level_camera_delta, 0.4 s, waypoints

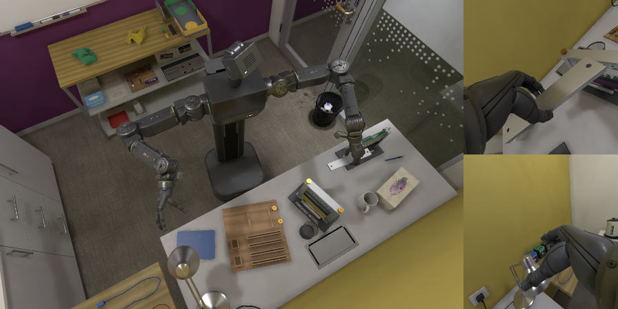R -233 994 212, 51 53 -68, -66 -27 -70, 81, tips 13 -10 103, 18 89 104, 3 90 105, -11 90 102, -24 88 86. L 560 1214 553, 2 100 -2, -36 3 93, 34, tips 13 -15 105, 19 -62 105, 5 -62 105, -9 -36 47, -18 -35 43. Base. Camera 2291, -2 90 43, 100 2 0

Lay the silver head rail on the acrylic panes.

R499500500500498500500 L500499500500500500485t501482496i500508499m500508498r501501500l501501501 B483593565
